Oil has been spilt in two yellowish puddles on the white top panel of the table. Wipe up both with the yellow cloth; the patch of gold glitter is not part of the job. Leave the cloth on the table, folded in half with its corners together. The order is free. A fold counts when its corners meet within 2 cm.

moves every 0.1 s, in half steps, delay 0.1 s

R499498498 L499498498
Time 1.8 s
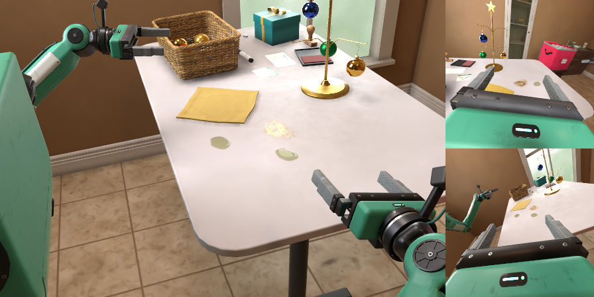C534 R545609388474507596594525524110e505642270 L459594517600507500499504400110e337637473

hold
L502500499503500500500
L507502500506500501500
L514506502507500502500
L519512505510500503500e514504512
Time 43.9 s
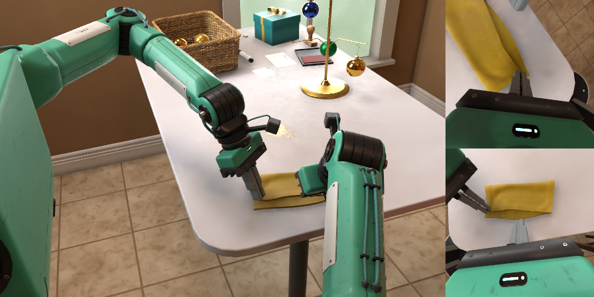C534 R537645423484580558596500526000e523623302 L512653431532593480447500415003e434584510

R487520523
R495504506
hold
hold
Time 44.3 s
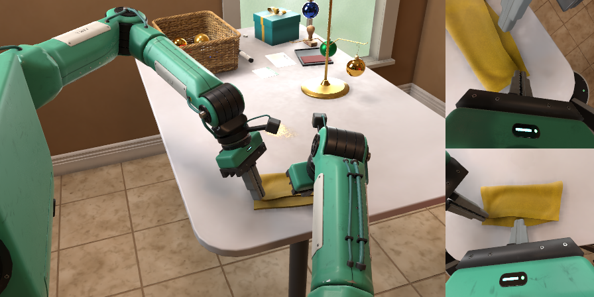C534 R535649428485583554596500526000e522623309 L512652431532593480447500415003e435584510

hold
R499498498499500498500
R498500497
R494504499500502500500
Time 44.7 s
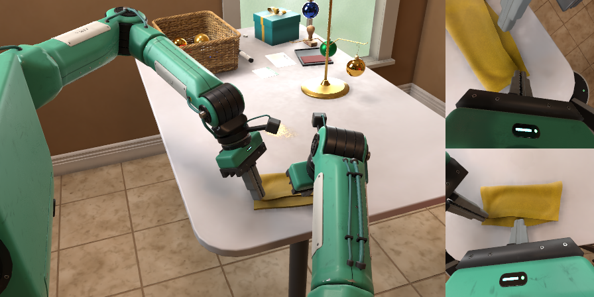C534 R535649428486583554596500526000e522623310 L512653431532592480447500415003e434584510

R494508502
R494508502e499496506
R494506502e499496506
R496506501
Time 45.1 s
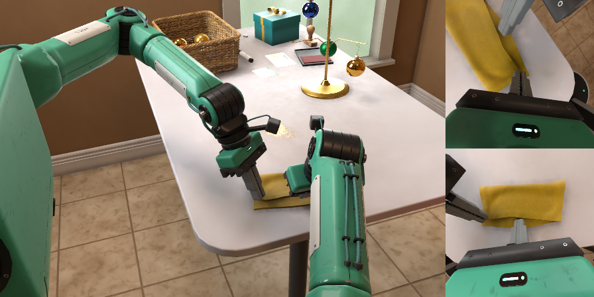C534 R534651429486583554597500526000e522623310 L512652431532593480447500415003e435584510

R494508499500500500500
R499508498
R499506498
R499506498
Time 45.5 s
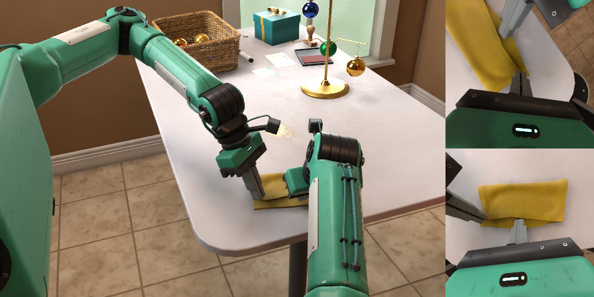C534 R533653429486583554597500525000e522624310 L512653431532593480447500415003e435583510

R498506497
R498506497
R499504498
R500504497
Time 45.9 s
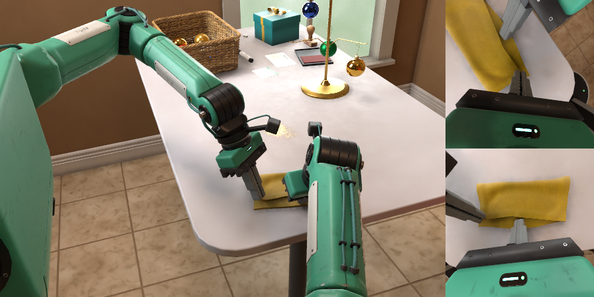C534 R533655429486583554597500525000e521625310 L512653431532593480447500415003e435583510

R500506497
R499506498
R499498498
hold
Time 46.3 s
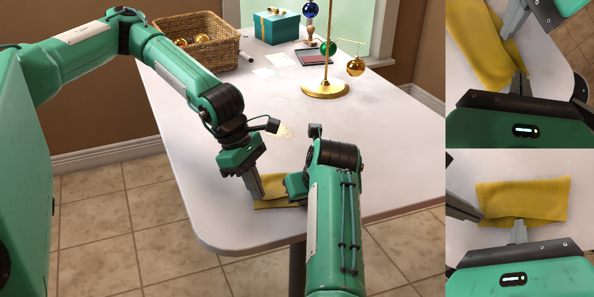C534 R533656429486583554597500525000e521625310 L512652431532592480447500415003e435583510

hold
hold
hold
hold
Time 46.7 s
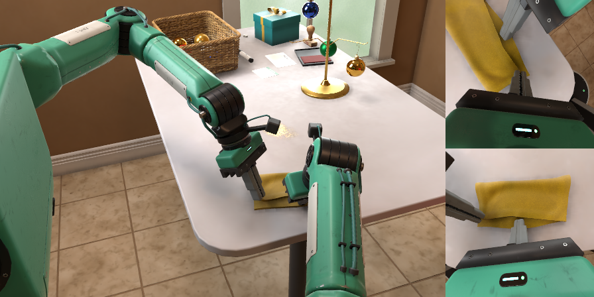C534 R533656429486583554597500525000e521625310 L512653431532593480447500415003e435583510

L494492489
L493488480
L493496478502502499500
L493506480
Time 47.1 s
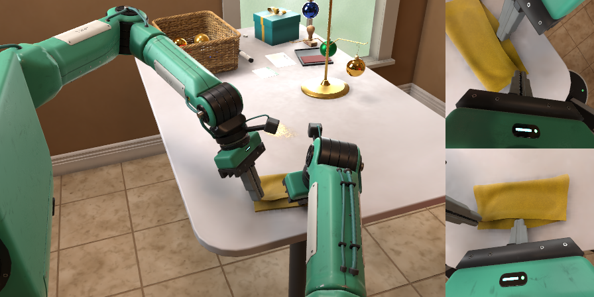C534 R533656429486583554597500525000e521625310 L511651428532592480447500415003e435583510

L493506488500500500500
hold
hold
hold
